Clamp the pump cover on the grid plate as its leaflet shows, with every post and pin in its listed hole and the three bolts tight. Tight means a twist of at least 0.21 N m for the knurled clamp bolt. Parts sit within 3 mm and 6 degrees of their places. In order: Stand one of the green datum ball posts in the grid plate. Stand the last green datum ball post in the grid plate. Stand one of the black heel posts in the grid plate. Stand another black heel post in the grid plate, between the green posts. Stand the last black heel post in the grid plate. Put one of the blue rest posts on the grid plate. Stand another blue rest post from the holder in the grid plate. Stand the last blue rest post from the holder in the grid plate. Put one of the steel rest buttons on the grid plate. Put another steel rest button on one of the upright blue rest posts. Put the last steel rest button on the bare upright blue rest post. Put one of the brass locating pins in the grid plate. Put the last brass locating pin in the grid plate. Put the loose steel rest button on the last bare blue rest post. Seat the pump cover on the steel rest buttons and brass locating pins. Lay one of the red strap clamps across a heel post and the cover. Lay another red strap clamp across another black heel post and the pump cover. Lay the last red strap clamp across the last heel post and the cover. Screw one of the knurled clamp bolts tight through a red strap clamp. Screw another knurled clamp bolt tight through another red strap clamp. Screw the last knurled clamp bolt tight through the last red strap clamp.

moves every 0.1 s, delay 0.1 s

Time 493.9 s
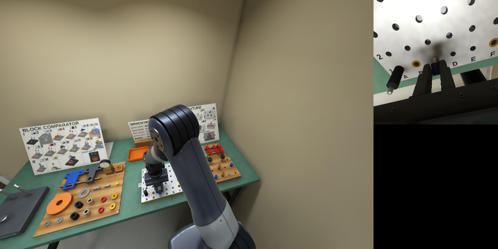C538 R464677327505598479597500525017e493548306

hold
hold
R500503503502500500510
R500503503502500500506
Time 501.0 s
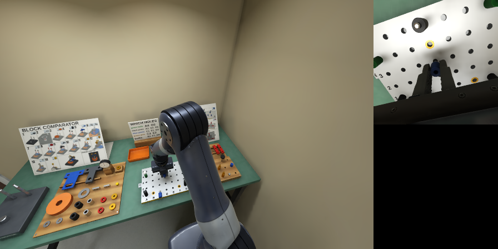C538 R468674348500600499597500526017e498547308

R500504500501500500500
R501504500
R501504499
R501504499
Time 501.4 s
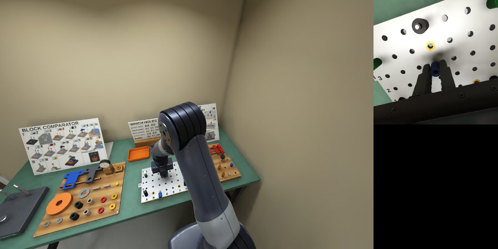C538 R467676348500600500597500526017e497548309

R501505500
R501507500
R500506500
R500504500
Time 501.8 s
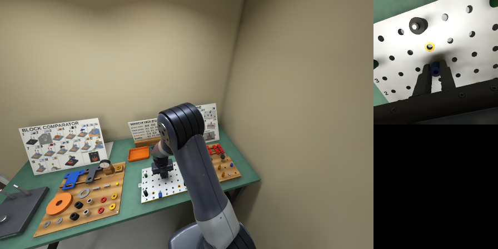C538 R467679348500600499597500526017e496549311

hold
hold
R501501500500500500510
R501501500500500500506
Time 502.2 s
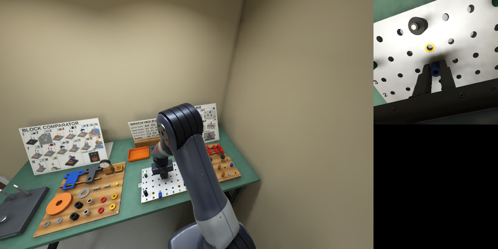C538 R467680348500600499597500526017e496550311

hold
hold
R501493500
R501482500
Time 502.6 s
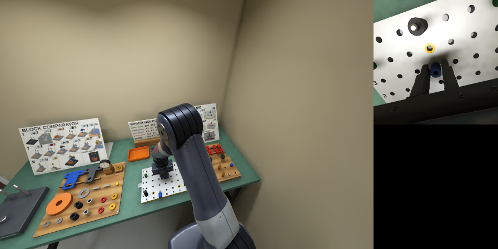C538 R467680348500600499597500526023e496550311

R507472500
R517465502
R529468505
R541477507
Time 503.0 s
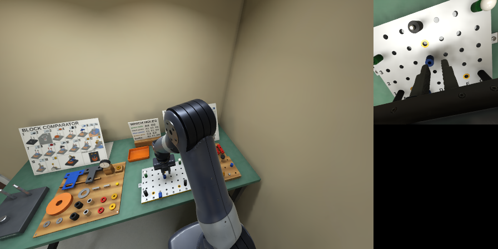C538 R472667349500600500597500526023e502544305

R549486508
R552493508
R551498508500500500503
R551499509
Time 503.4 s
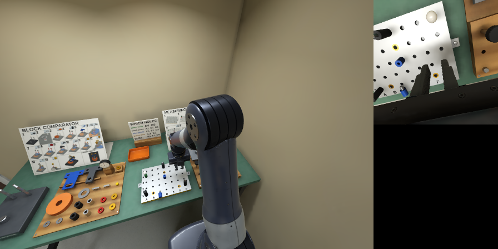C538 R492662353499600499597501526023e514540302

R552500509
R552500509
R552500509
R552500509
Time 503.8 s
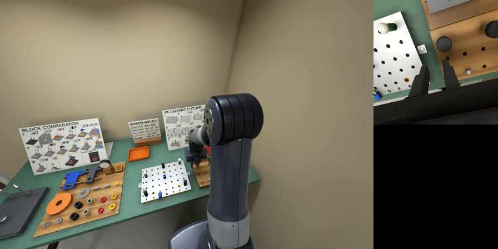C538 R514662357499600499597501526026e523539302

R551500509
R551499509
R553499509
R552500509
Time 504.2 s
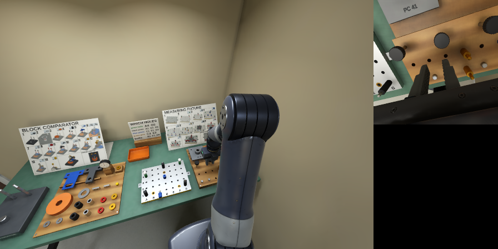C538 R536662361499600500597501526026e532539304

R551501509
R550502509
R550506508
R546511508
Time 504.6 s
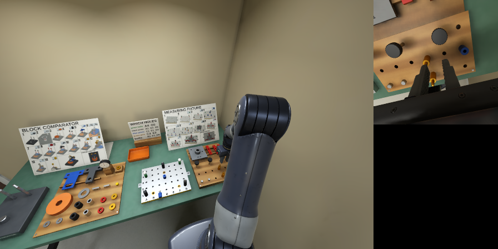C538 R558662365499600500597501526026e541542308

R536515506
R521519504
R509516502
R503508501
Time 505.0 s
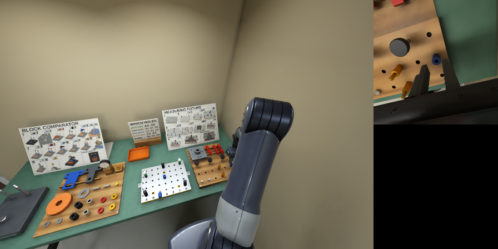C538 R571670367499600499597501526026e549547314

hold
hold
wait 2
R499499499
hold
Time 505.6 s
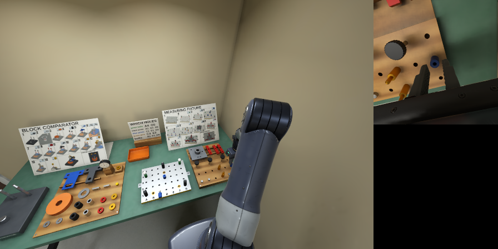C538 R572671367499600500597501526026e550548315

hold
hold
R499507500
R499514500
R499516500
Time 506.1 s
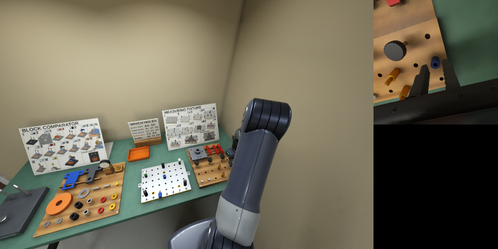C538 R571673367499600500597501526026e550548316

R500513500
R500508499
R500503499
R500501499
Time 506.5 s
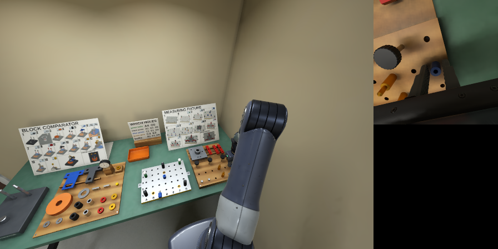C538 R571677367499600500597501526026e552551319

hold
R500500500500500500474
hold
hold
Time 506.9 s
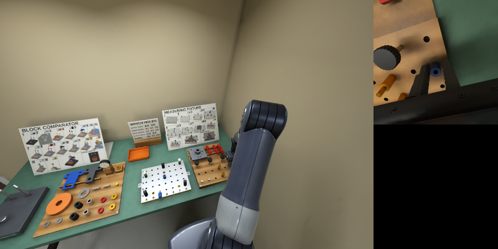C538 R571678367499600500597501526022e552552320

hold
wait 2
R500487499
R498473498
R489463495
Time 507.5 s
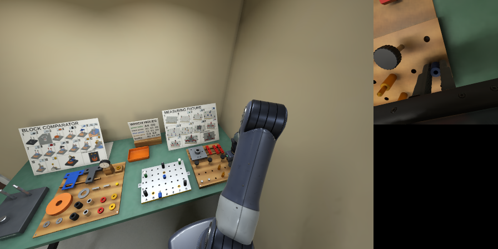C538 R571676367499600500597501526017e551551318

R478462491
R465469486
R454480483
R448490481
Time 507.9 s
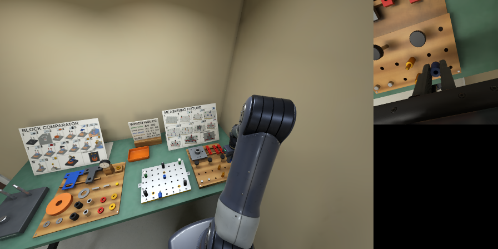C538 R562661364500600500597500526017e543542307

R448496480
R448499480
R447499480
R447500480
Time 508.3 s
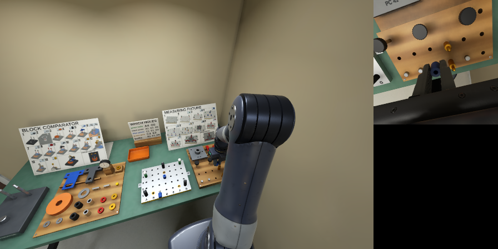C538 R540658356500600500597500526017e533537299

R447500480
R447500480
R447500480
R447500480
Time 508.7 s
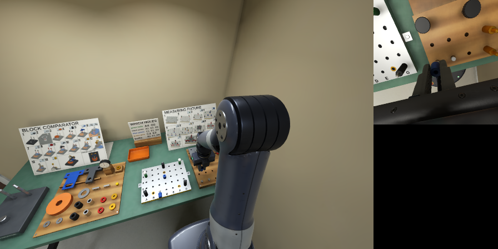C538 R518658347500600500597500526017e526535293

R448501481
R447504481
R449510482
R456521484
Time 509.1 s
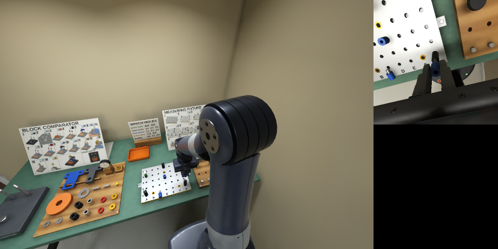C538 R495659338501600500597499526017e519535290

R466530488
R481532493
R493528497
R499516500
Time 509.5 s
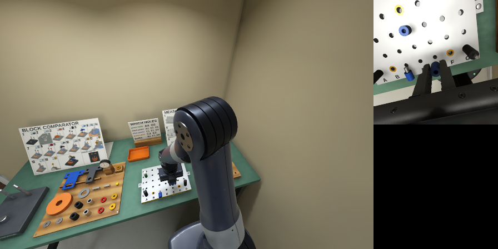C538 R481670333501600499597500526017e508539297

R501505500
R501500500
hold
hold
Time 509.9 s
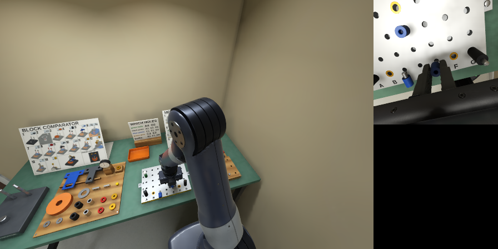C538 R480674333500600499597500526017e505541300

hold
R501500500
R502500500
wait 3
R501501500
R501503500
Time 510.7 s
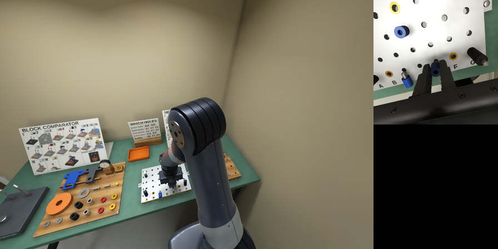C538 R481674333500600499597500526017e505541300

R501504500
R501504499
R501504499
R501504500
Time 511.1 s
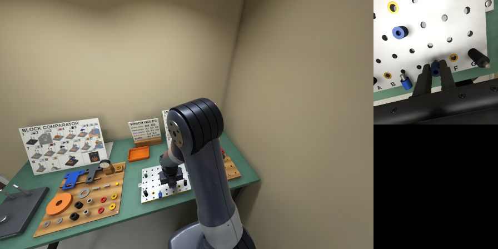C538 R481676333500600499597500526017e504542302

R501505500
R500505500
R500505499
R501505500
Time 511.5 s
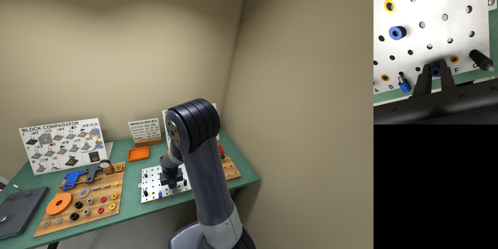C538 R481678333500600499597500526017e503543303

hold
R501501500
hold
hold
R500500499500500500510
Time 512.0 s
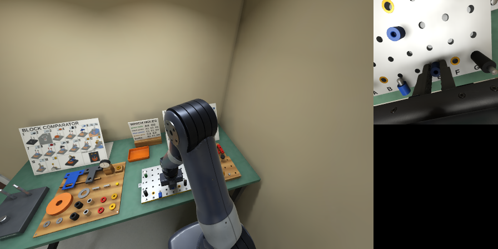C538 R481679333500600499597500526017e502544304

R500500499500500500506
hold
R501500500
R501493500
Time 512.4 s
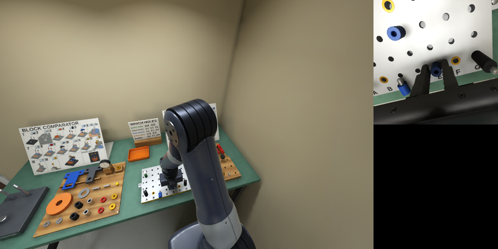C538 R481680333500600499597500526023e502544304

R501482500
R508471501
R519464503
R533467506
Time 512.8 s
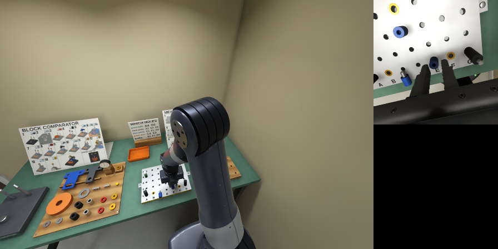C538 R483671333500600500597500526023e507540299

R544478508
R551490510
R554498511
R554505510
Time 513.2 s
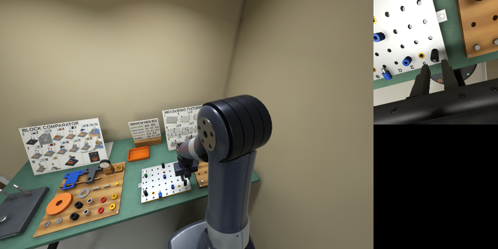C538 R501662337499600499597501526023e519535292

R551512509
R539517508
R523521505
R512518502
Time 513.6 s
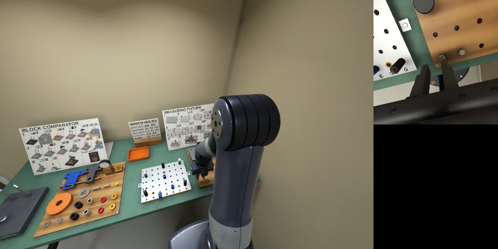C538 R520668341499600499597501525023e525536296

R504509500
hold
hold
hold
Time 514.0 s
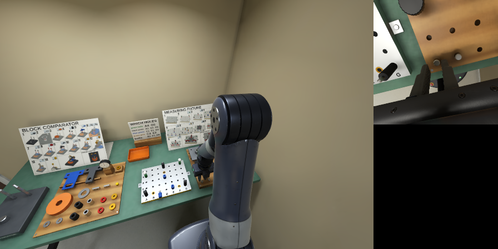C538 R521672341500600499597500526023e526538302

R502507499
R502513498
R501514498
R501512499
R501508500
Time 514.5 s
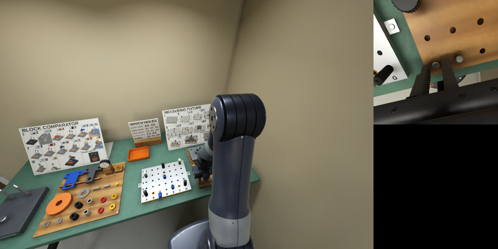C538 R522676341500600499597500526023e526540306

R500504500
hold
hold
R501499500500500500477
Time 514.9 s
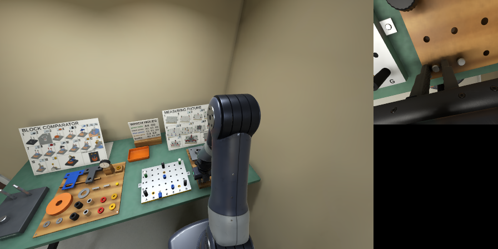C538 R522678341500600499597500526023e526541309

hold
hold
hold
hold
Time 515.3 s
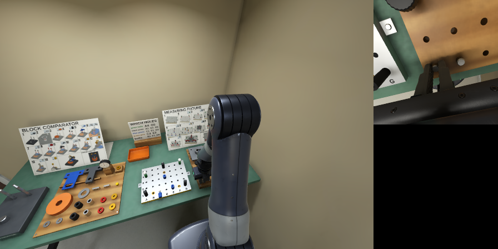C538 R522678341500600499597500526013e526541308

hold
R500489499
R499477499
R491468497
R481466496
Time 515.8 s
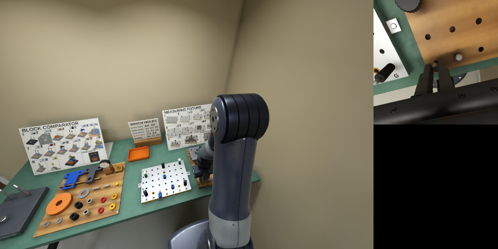C538 R521672340500600500597500525013e526539303

R467471493
R457481490
R452491489
R451497490
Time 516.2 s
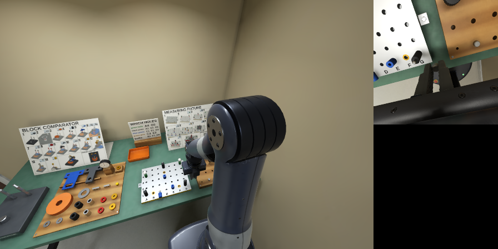C538 R506661337501600500597500526013e523534290

R450500490
R450501489499500501500
R449503489
R450505490
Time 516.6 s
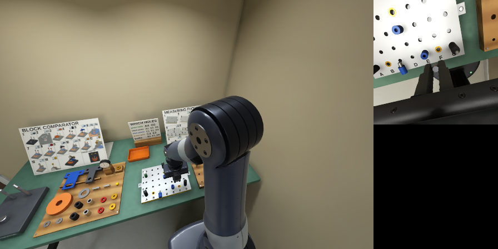C538 R484661333501600499597500526013e515535290

R453510491
R459515491
R472519494
R486519497
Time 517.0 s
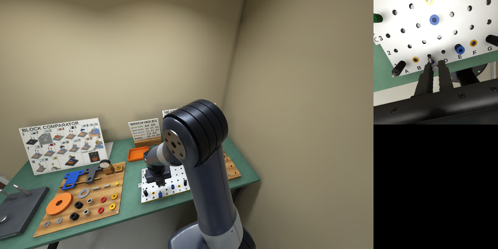C538 R466666329501600499597499526013e504539293

R495512499
hold
R501500500
hold
hold
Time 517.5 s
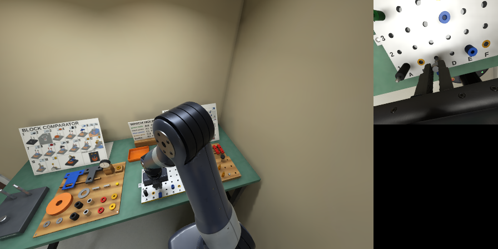C538 R463670328500600499597500525013e499541296

R501502499
R501504499
R501504499
R501504499
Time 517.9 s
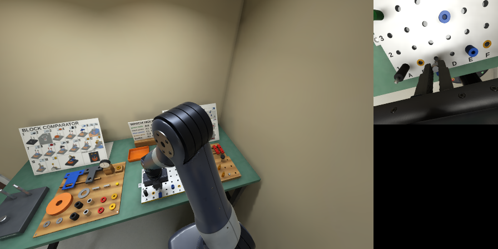C538 R463671328500600499597500526013e498542296

R501505500
R501505500
R501503500
R501503500
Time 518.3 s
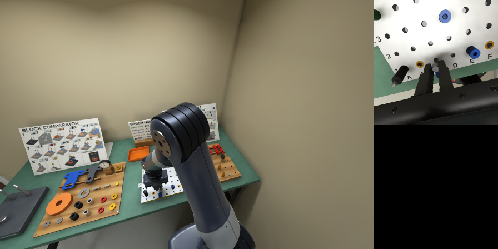C538 R463673328500600499597500526013e497543298

R501503500
R501503500
hold
hold
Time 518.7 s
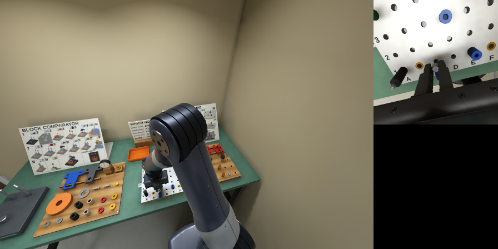C538 R463675328500600499597500526013e496544298

hold
R501500499500500500510
R501500499500500500506
hold
R501499500
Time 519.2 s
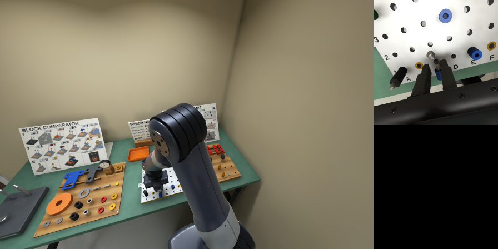C538 R463675328500600499597500526019e496544299

R502493500
R503481500
R512473502
R527471506
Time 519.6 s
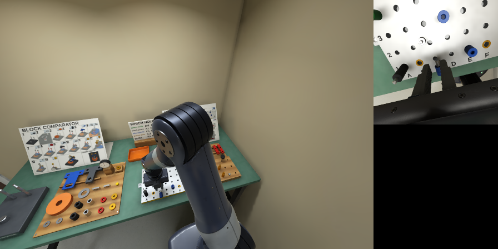C538 R464670328500600499597500526019e498542296

R542477509500501500503
R550487510
R554496511
R555501512
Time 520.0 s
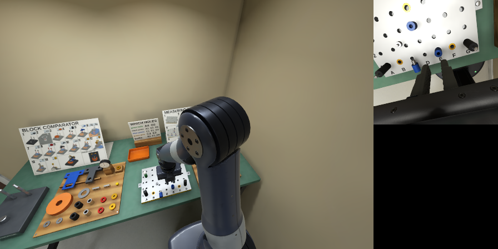C538 R482662332499600499597501525022e511536291

R555504512
R555505512
R555505512
R554506511
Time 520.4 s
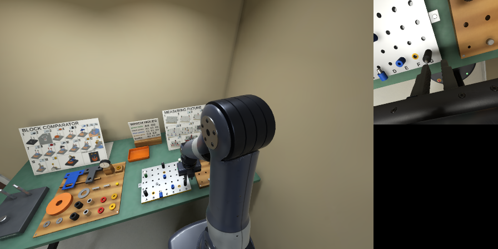C538 R505663337499600499597501525022e520535292

R554508511
R551511511
R543514510
R528517507
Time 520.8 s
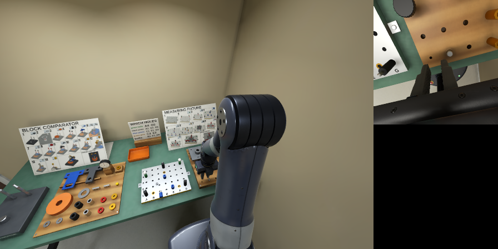C538 R527667342499600499597502525022e528536297

R515515503
R506508501
hold
hold
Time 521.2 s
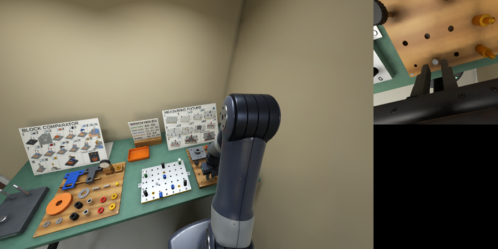C538 R533672343499600499597501525022e531539303

hold
R500506500
R500512500
R500514500500499500500
R500511500
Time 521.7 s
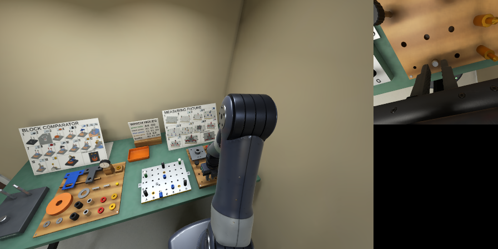C538 R533675344500600499597501525022e531540306

R500507500
R500504500
hold
hold
